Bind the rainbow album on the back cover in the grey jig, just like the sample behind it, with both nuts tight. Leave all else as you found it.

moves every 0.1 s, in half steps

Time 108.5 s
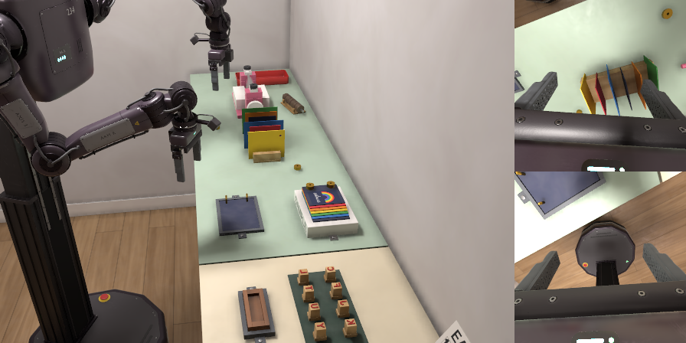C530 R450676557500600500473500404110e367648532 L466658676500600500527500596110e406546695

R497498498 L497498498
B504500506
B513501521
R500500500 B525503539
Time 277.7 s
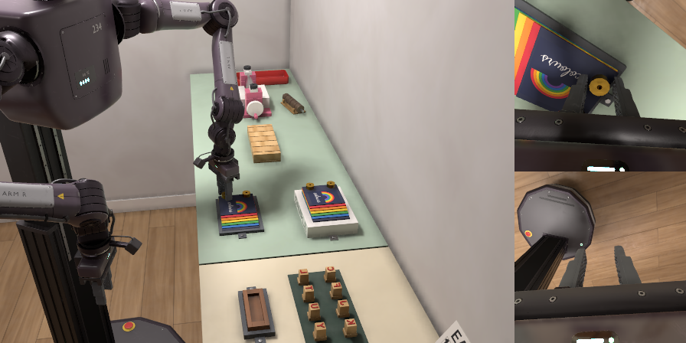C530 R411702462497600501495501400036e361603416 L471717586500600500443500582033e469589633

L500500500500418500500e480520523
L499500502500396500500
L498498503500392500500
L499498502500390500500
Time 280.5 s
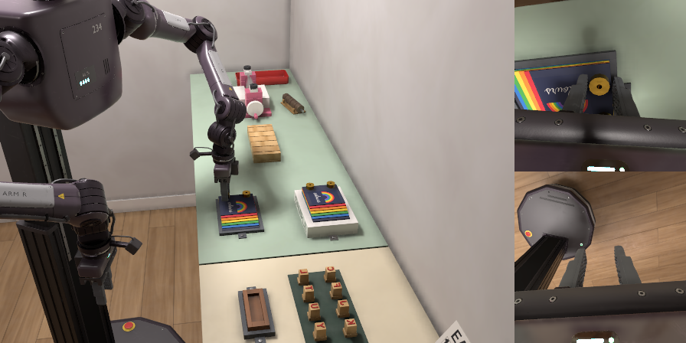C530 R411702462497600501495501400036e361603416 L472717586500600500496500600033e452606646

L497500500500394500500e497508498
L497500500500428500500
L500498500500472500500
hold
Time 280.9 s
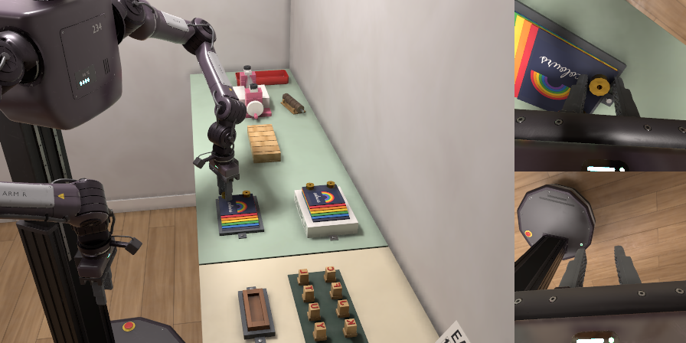C530 R411702462497600501495501400036e361603416 L471718586500600500446500584033e451607646

hold
L497498500498500499467
hold
hold
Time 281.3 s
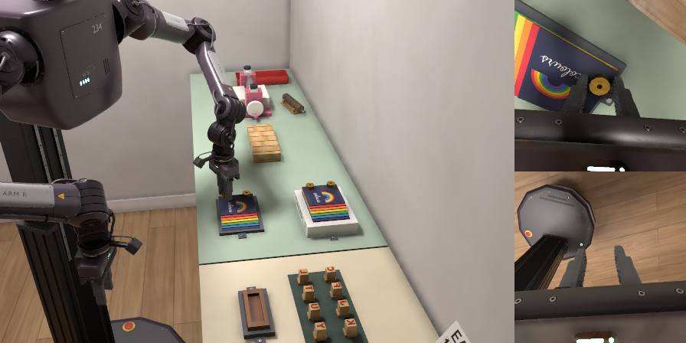C530 R411702462497600501495501400036e361603416 L471717586500600500446501584033e451606646

hold
hold
hold
L499500502502504501500
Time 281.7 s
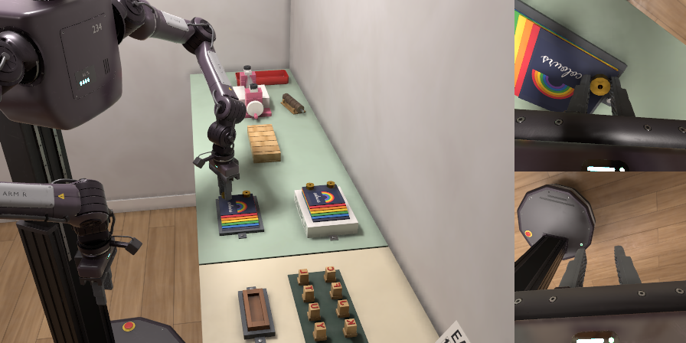C530 R411702462497600501495501400036e361603416 L472717586500600499446501584025e451606646

L499500502502538501500
L499500502500582500500
L499500502500604500500
L499500502501608498500
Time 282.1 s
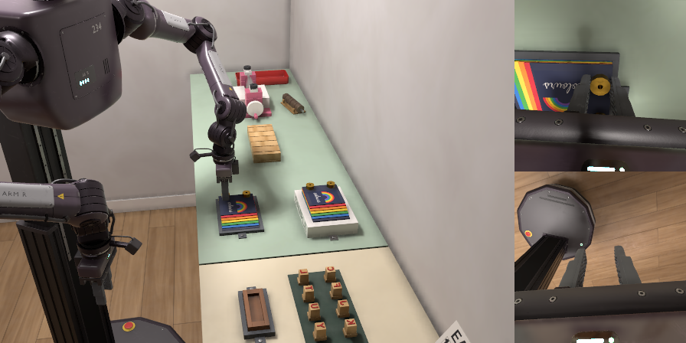C530 R411702462497600501495501400036e361603416 L472717586500600500504500600025e452606646

L499500502501610498500e515490494
L497500500500610500500
L497500500500610500500
L497500500501610498500
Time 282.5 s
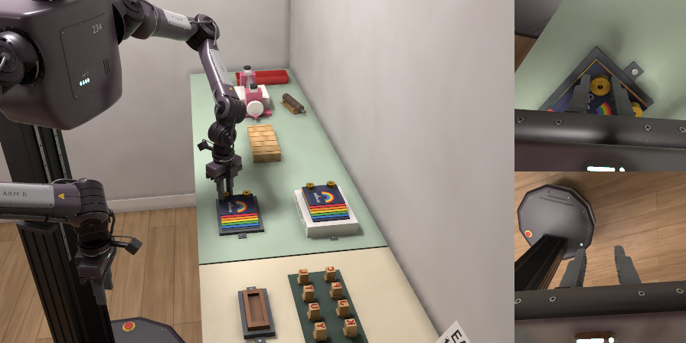C530 R411702462497600501495501400036e361603416 L472717586500600500577500564025e454604645

L497500500501610498500
L497500500500610500500
L497500500500610500500e514490491
L497500500501610498500
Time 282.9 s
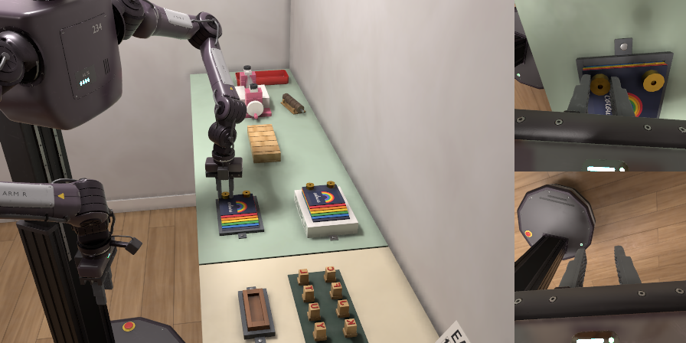C530 R411702462497600501495501400036e361603416 L472717586500600500599500486025e456602644

L497500500501610498500
L497500500500610500500
L497500500500610500500
L497500500500610500500
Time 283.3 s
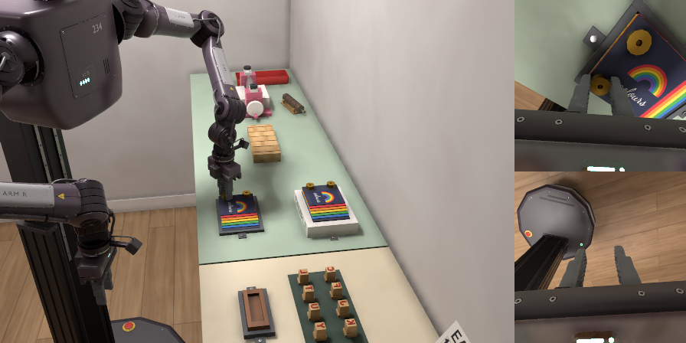C530 R411702462497600501495501400036e361603416 L472718586500600500557500418025e458600643

L497500500500610500500e514488491
L497500500500610500500
L497500500500610500500
L497500500500610500500
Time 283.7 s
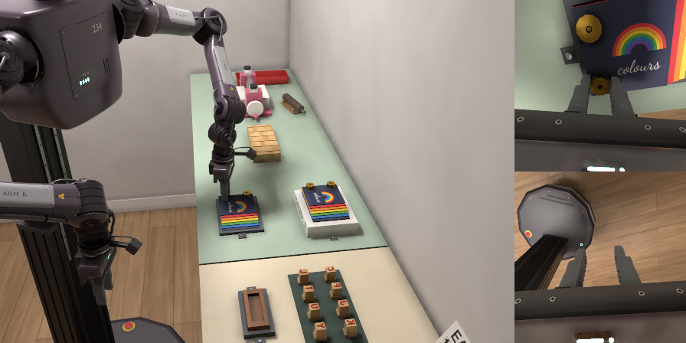C530 R411702462497600501495501400036e361603416 L472718586500600500477500403025e460598641

L496500502500610500500
L496500502500610500500e514488491
L496500502500610500500
L496500502500610500500
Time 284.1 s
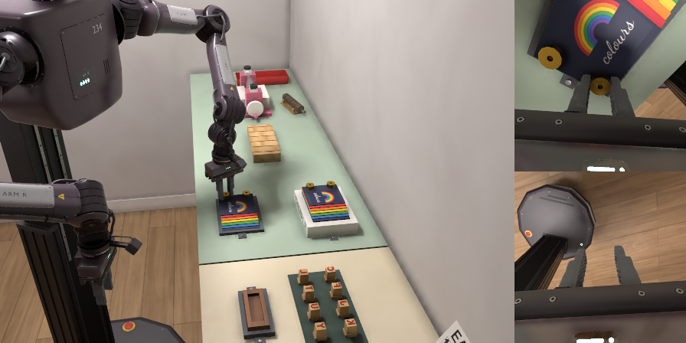C530 R411702462497600501495501400036e361603416 L472718586500600500412500452025e463596640

L496500502500610500500
L496500502500610500500
L496500502500610500500e516486485
L496500502500608500500
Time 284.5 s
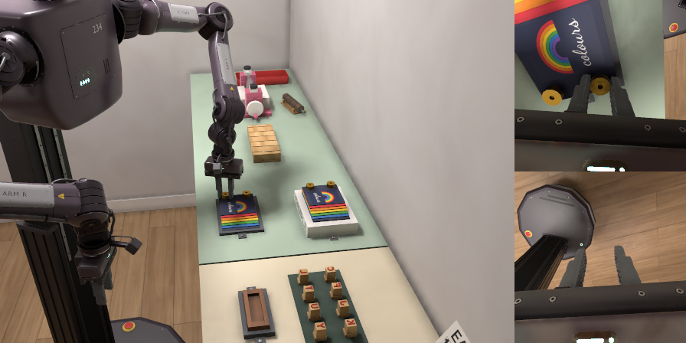C530 R411702462497600501495501400036e361603416 L472718586500600500405500532025e465593638

L498500503500598500500
L499500502500584500500
L497500500500572500500e520486477
L499500502500548500500e522482474
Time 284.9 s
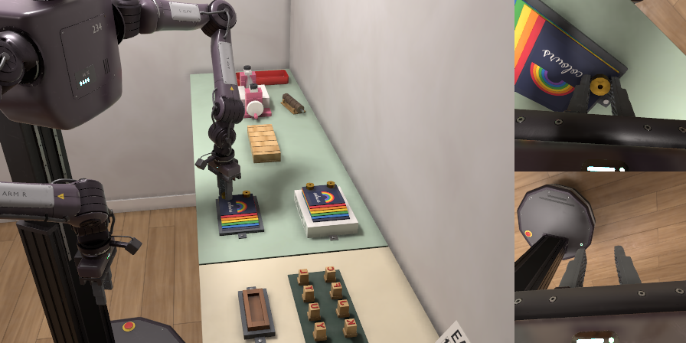C530 R411702462497600501495501400036e361603416 L472718586500600500440500580025e468590635

L499500502500520500500
hold
hold
L499500502500498500510
L499500502500498500508
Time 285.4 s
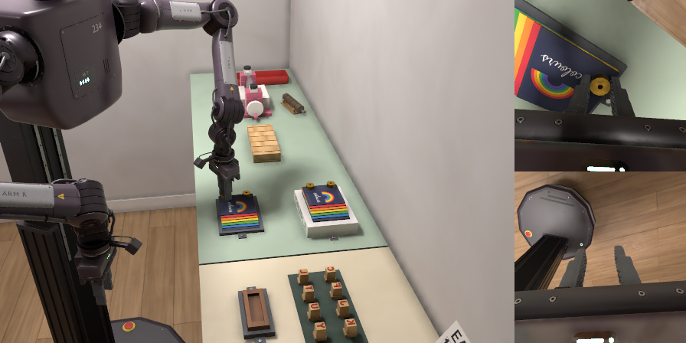C530 R411702462497600501495501400036e361603416 L472718586500600500444500583025e469589633

hold
hold
L497498500500498500500
L497498500500464500500
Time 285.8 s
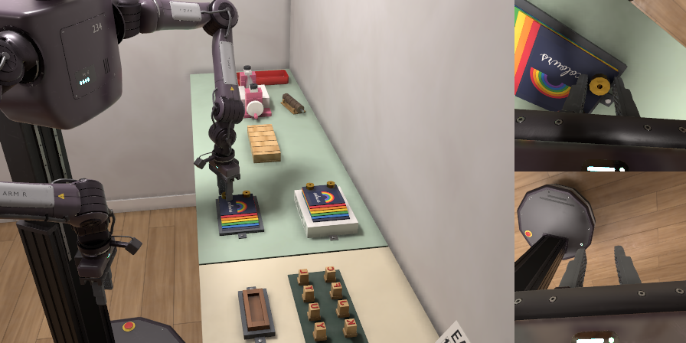C530 R411702462497600501495501400036e361603416 L472718586500600500443500582033e469589633

L497498500500418500500e479524522
L499500502500396500500
L499500502500392500500
L500498500500390500500
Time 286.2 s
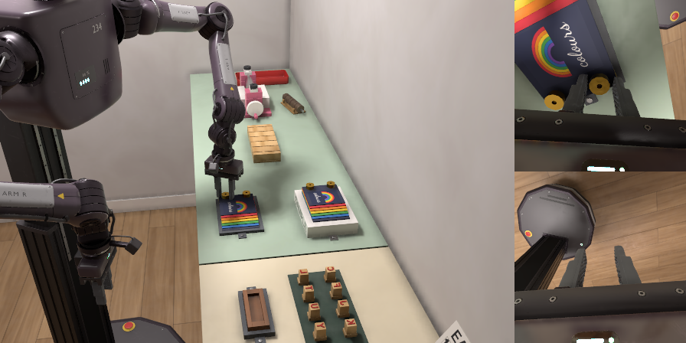C530 R411702462497600501495501400036e361603416 L471718586500600500403500525033e465593638

R500500500 L497498500500390500500
L497500500500390500500
L498500499501390498500e495508504
L497498500501390498500
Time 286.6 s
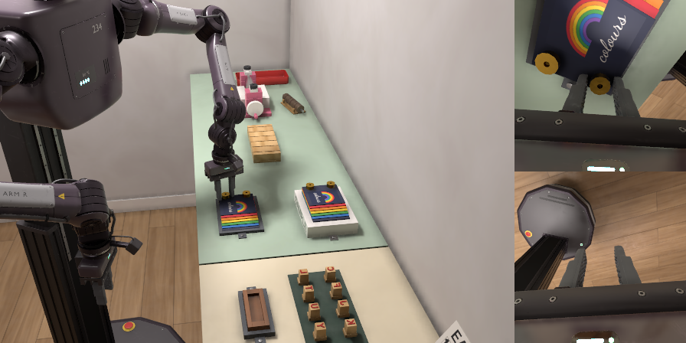C530 R411702462497600501495501400036e361603416 L472718586500600500417500445033e462596640

L497498500498392499500
L497500500498390499500
L500500500500390500500
L500498500500390500500e497508500
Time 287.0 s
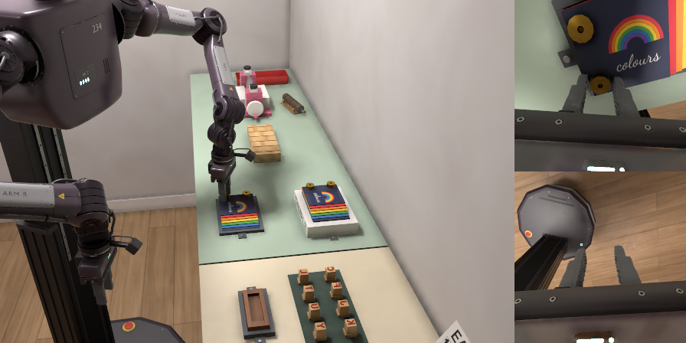C530 R411702462497600501495501400036e361603416 L471718586500600500475500403033e460598642

L498498499500392500500
L498498499500390500500
L497500500500390500500
L498500503500390500500
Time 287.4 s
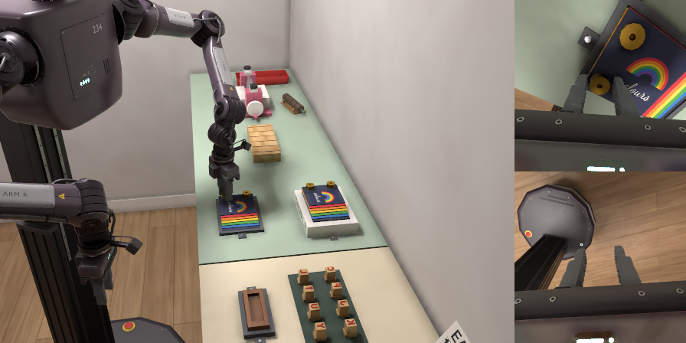C530 R411702462497600501495501400036e361603416 L472718586500600500563500422033e458600643

L499500502500390500500
L500498500500390500500e494508501
L498498499500390500500
L499500502500390500500
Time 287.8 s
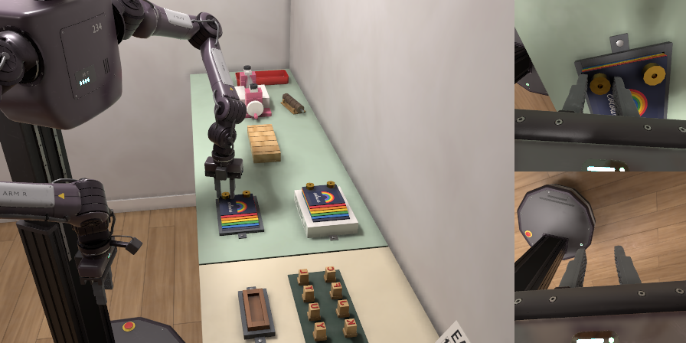C530 R411702462497600501495501400036e361603416 L472718586500600500600500494033e456602644

L496500502500390500500
L499498502500390500500e496504502
L498498499500390500500
L500498500500390500500
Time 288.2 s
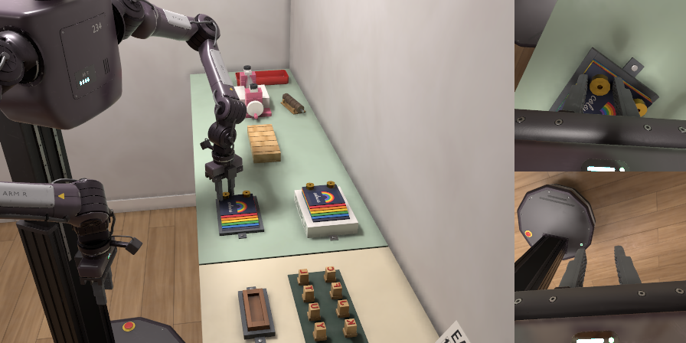C530 R411702462497600501495501400036e361603416 L472718586500600500571500570033e454604644

L497500500500390500500
L499500502500392500500
L497500500498392499500e494506501
L497498500500390500500
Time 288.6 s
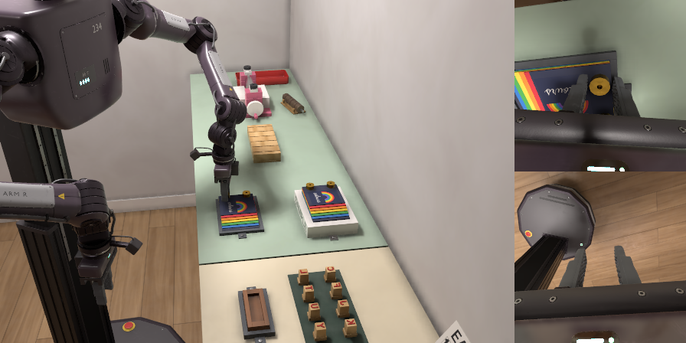C530 R411702462497600501495501400036e361603416 L471718586500600500496500600033e452606645

L498498499500392500500
L497500500500428500500
L499500502500472500500
hold
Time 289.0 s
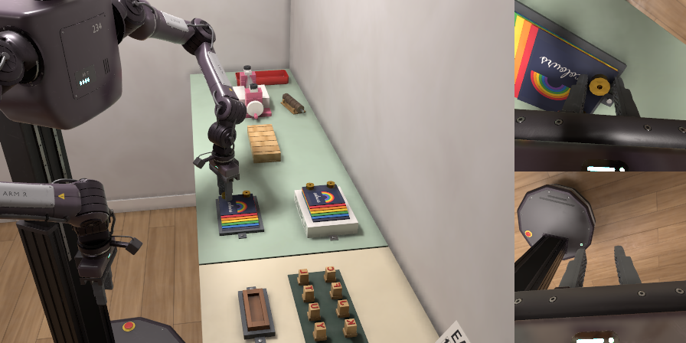C530 R411702462497600501495501400036e361603416 L472718586500600500446500584033e451607646

L497498500
L497498500500500500467
hold
hold
hold
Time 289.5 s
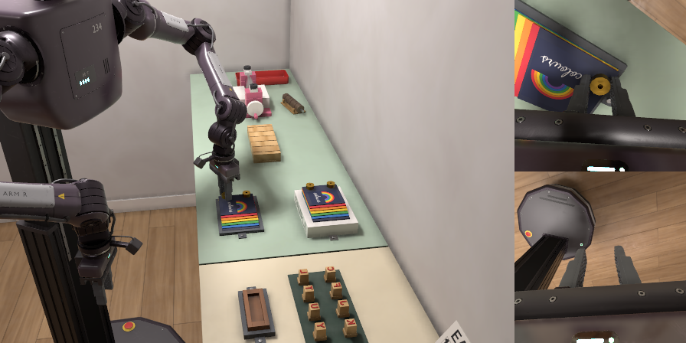C530 R411702462497600501495501400036e361603416 L472718586500600500446500584025e451607646

L497500500500504500500
L497500500500538500500
L497500500500582500500
L497500500500604500500e514490495
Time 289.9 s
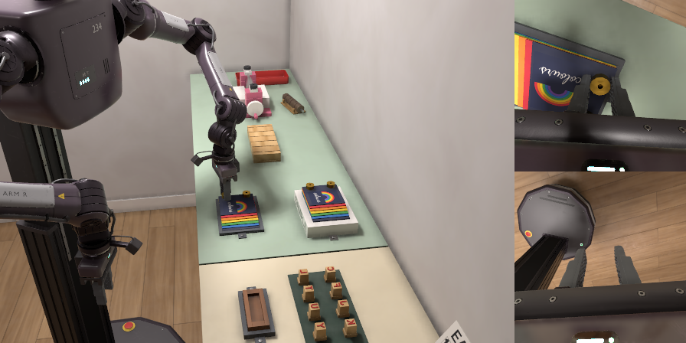C530 R411702462497600501495501400036e361603416 L472718586500600500473500596025e451606645

L497500500500608500500
L497500500500610500500
L497500500500610500500
L497500500500610500500
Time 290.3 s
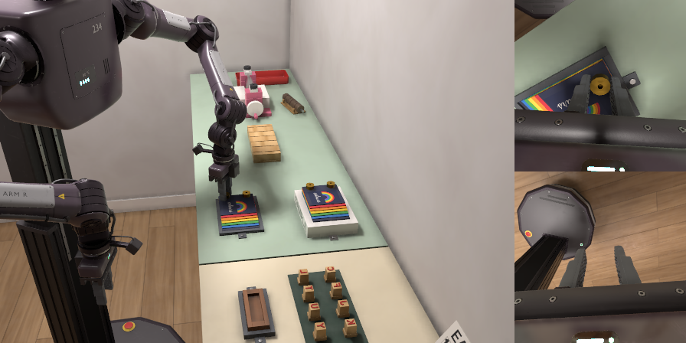C530 R411702462497600501495501400036e361603416 L472718586500600500553500585025e453604645

L497500500500610500500
L497500500500610500500e512492494
L497500500500610500500
L497500500500610500500
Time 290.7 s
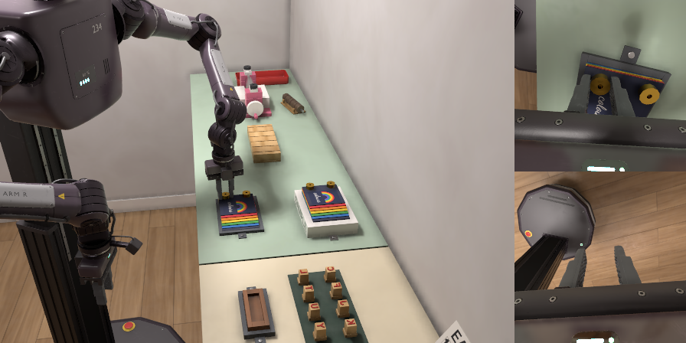C530 R411702462497600501495501400036e361603416 L472718586500600500598500517025e455603644

L497500500500610500500e512490494
L497500500500610500500
L497500500500610500500
L497500500500610500500
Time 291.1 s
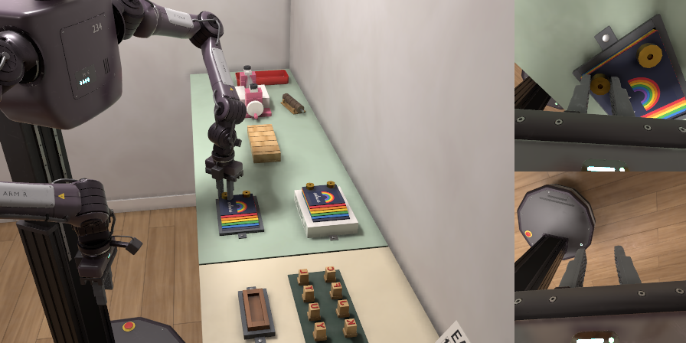C530 R411702462497600501495501400036e361603416 L472718586500600500579500439025e457601643

L497498500500610500500
L497498500500610500500e513488492
L497500500500610500500
L497500500500610500500
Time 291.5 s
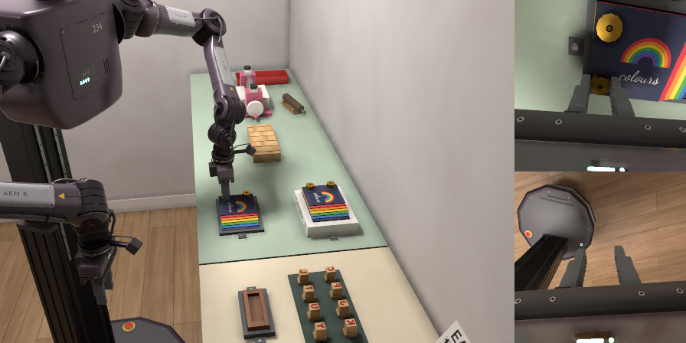C530 R411702462497600501495501400036e361603416 L472718586500600500508500400025e460599642

L497498500500610500500
L497498500500610500500
L497498500500610500500e516488489
L497498500500608500500
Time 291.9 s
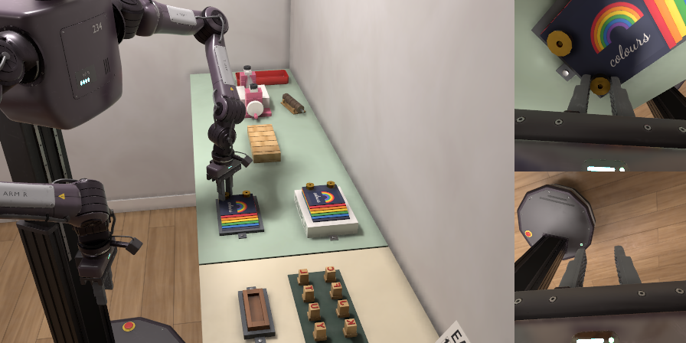C530 R411702462497600501495501400036e361603416 L472718586500600500431500427025e462597640

L497498500500610500500
L497498500500610500500
L497498500500610500500
L497498500500610500500e518486483
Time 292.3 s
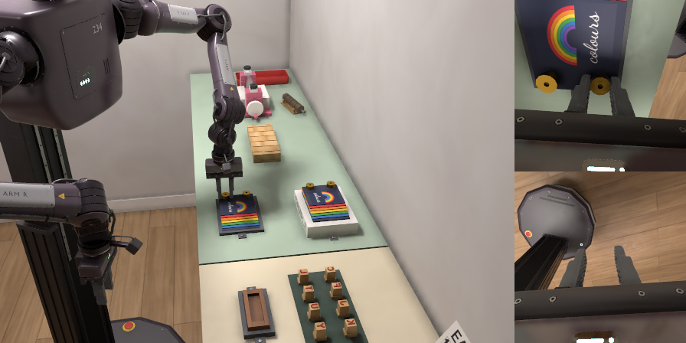C530 R411702462497600501495501400036e361603416 L472718586500600500400500502025e464595639

L497498500500608500500
L497498500500598500500
L497498500500582500500
L497498500500572500500e520484477
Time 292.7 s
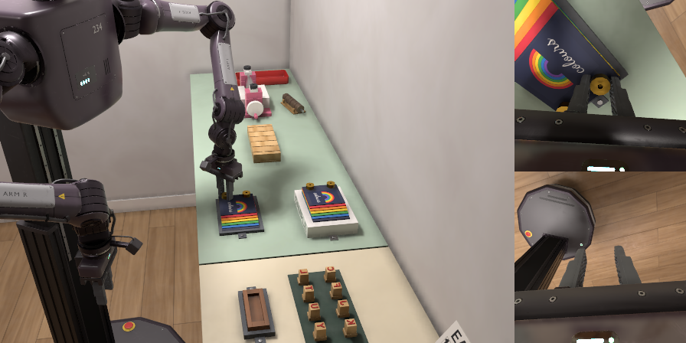C530 R411702462497600501495501400036e361603416 L472718586500600500427500568025e467592636

L497498500500548500500e523480472
L497498500500520500500
hold
hold
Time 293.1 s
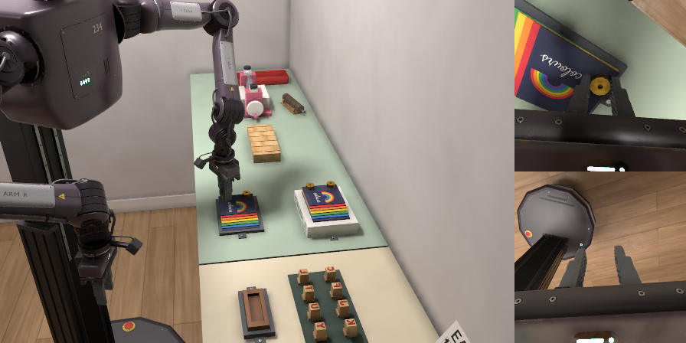C530 R411702462497600501495501400036e361603416 L472718586500600500444500583025e469589633

L497498500500500500510
L497498500500500500508
hold
hold
hold
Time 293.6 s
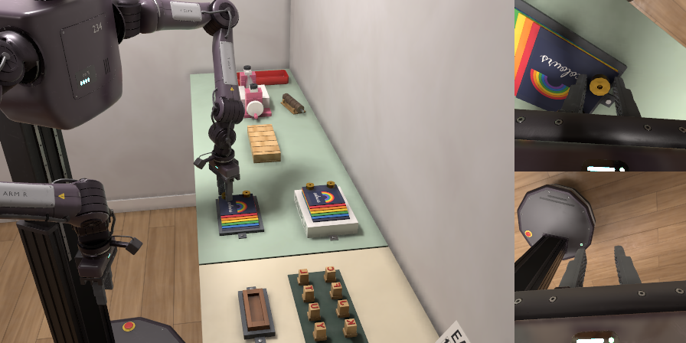C530 R411702462497600501495501400036e361603416 L471718586500600500444500583033e470589633

L499498502
L500500503501496498500
L500500500500464500500
L498500499500422500500e479522524
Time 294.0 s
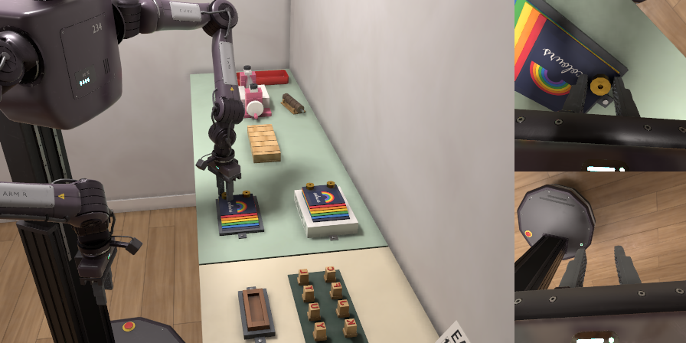C530 R411702462497600501495501400036e361603416 L472718586500600500429500570033e469590634

L498498503500398500500
L498498503500394500500
L497498500500394500500
L497500500500394500500
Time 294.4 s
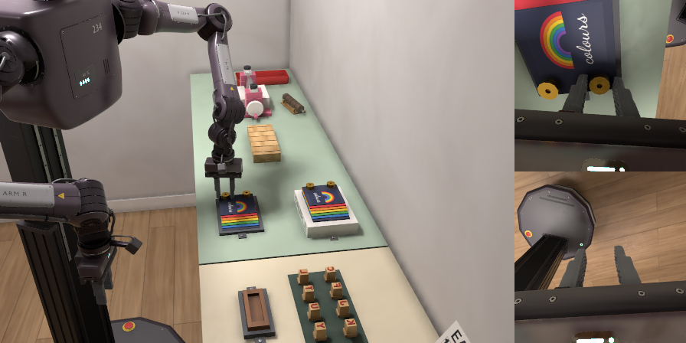C530 R411702462497600501495501400036e361603416 L471718586500600500400500497033e464594638

L499500502500394500500
L498500499500394500500e494508505
L498498499501392498500
L498498499501392498500
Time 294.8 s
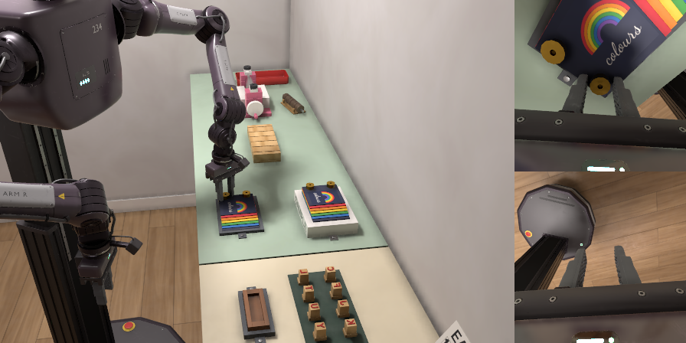C530 R411702462497600501495501400036e361603416 L472718586500600500433500425033e462596640

L496500502500394500500
L499500502498394499500
L499498502498394499500
L497498500500394500500e497506500
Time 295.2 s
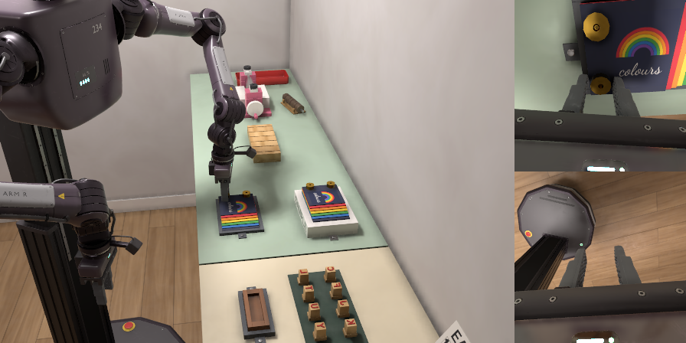C530 R411702462497600501495501400036e361603416 L471718586500600500508500400033e459599642

L498500499500394500500
L501500498500394500500
L499498502500394500500
L497498500500394500500
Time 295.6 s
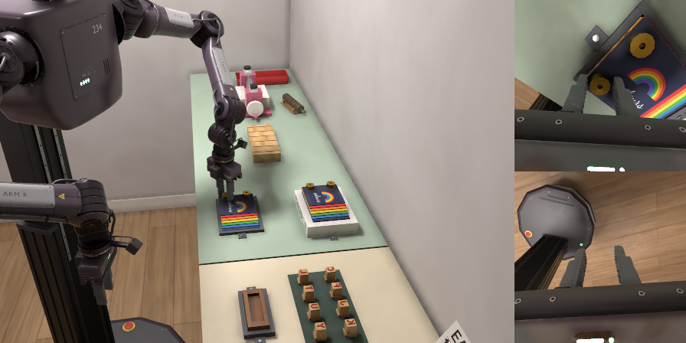C530 R411702462497600501495501400036e361603416 L472718586500600500577500436033e458601643

L497500500500394500500
L499500502500396500500e496508499
L499498502500430500500
L499498502500472500500
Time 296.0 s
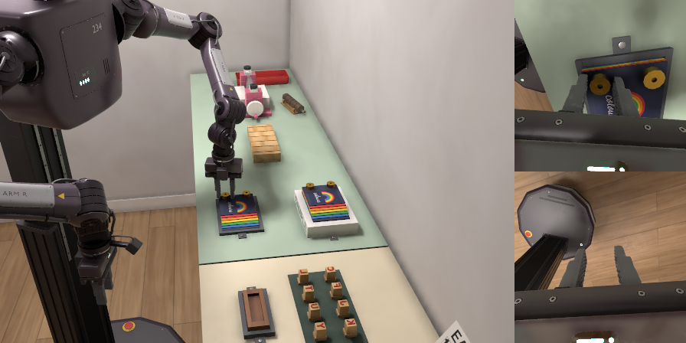C530 R411702462497600501495501400036e361603416 L472718586500600500600500492033e456602644

L497500500
hold
L497498500500500500467
hold
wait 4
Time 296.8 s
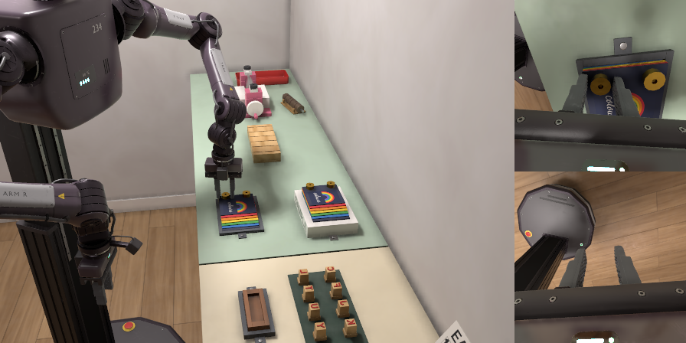C530 R411702462497600501495501400036e361603416 L472718586500600500600500493033e456602644

hold
hold
L497500500
hold
L497500500500504500500
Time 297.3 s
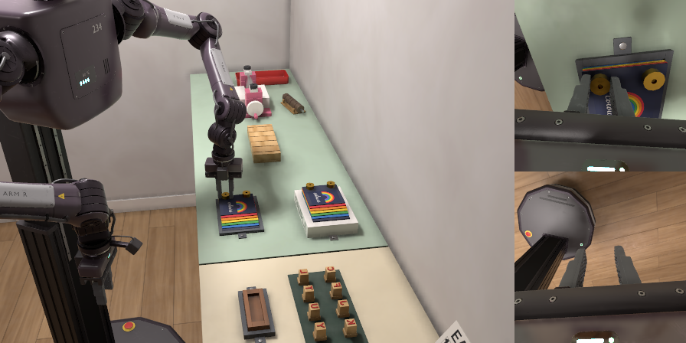C530 R411702462497600501495501400036e361603416 L472718586500600500600500493025e456602644

L497500500500536500500
L497500500500578500500
L497500500500602500500
L497500500500606500500e513490492
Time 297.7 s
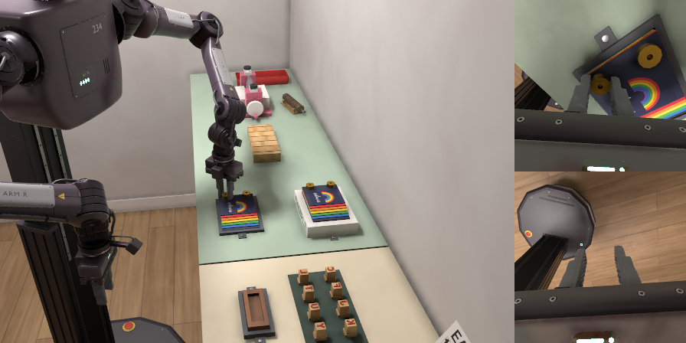C530 R411702462497600501495501400036e361603416 L472718586500600500579500439025e457601643

L497500500500606500500
L497500500500606500500
L497500500500608500500
L497500500500608500500
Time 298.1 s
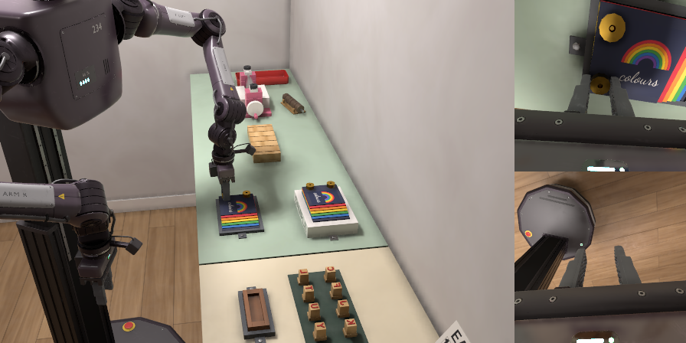C530 R411702462497600501495501400036e361603416 L472718586500600500512500401024e459599642

L496500502500608500500e514488491
L496500502500606500500
L497500500500574500500
L498498499500530500500
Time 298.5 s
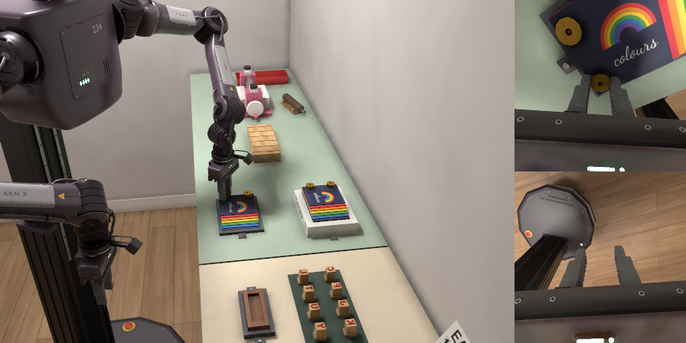C530 R411702462497600501495501400036e361603416 L471718586500600500453500412024e461597641

L500498497
hold
L500498497498504499500
L500498497498538499500
L500498497500580500500
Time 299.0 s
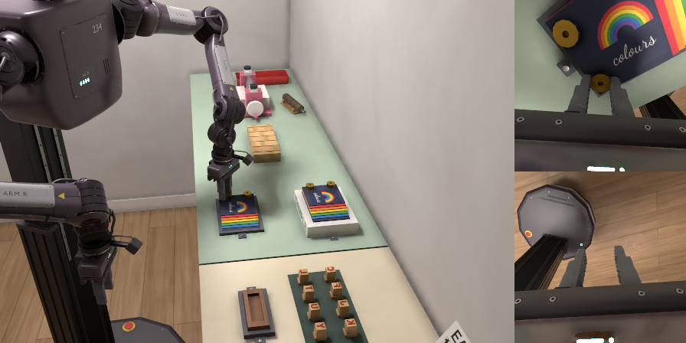C530 R411702462497600501495501400036e361603416 L471718586500600500443500418025e461597641

L498498496500602500500
L497498498500602500500
L496498499500570500500
L494498501500530500500
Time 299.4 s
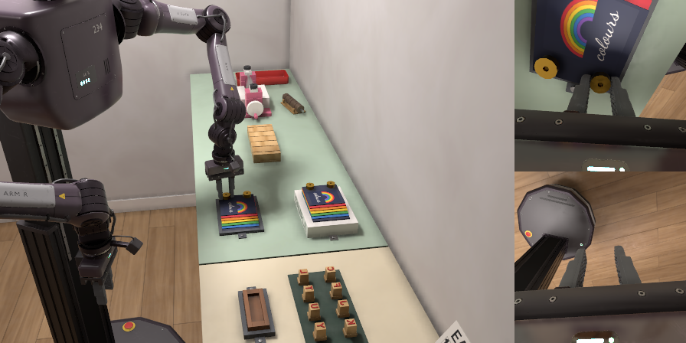C530 R411702462497600501495501400036e361603416 L472718586501600500405501469025e463596640

hold
hold
L496498499500502500535
hold
hold
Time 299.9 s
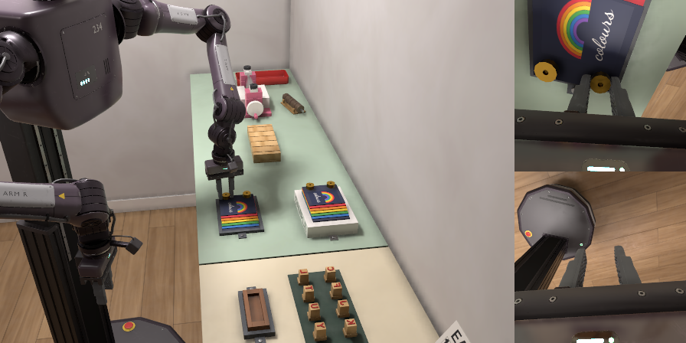C530 R411702462497600501495501400036e361603416 L472718586501600500404500472029e463596640

hold
L499500502
L499500502
L499494502
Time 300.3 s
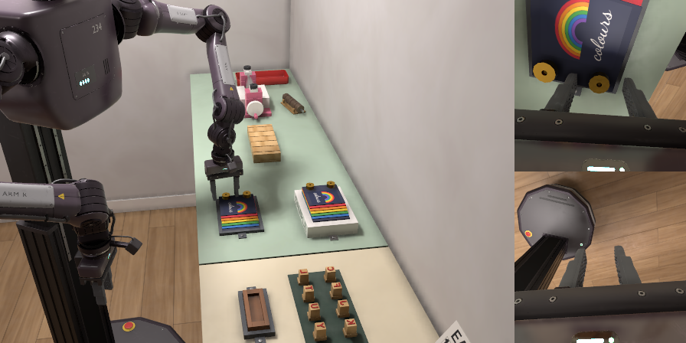C530 R411702462497600501495501400036e361603416 L471718586501600500404501473060e463596640

L499482502e500490503
L495466506e496478512
L486448519
L473436535
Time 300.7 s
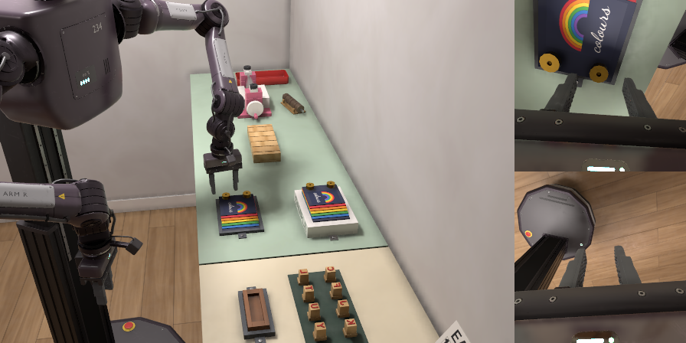C530 R411702462497600501495501400036e361603416 L470711588501600500404501473060e461591643

L461436558
L453440572
L449442577
L454448568
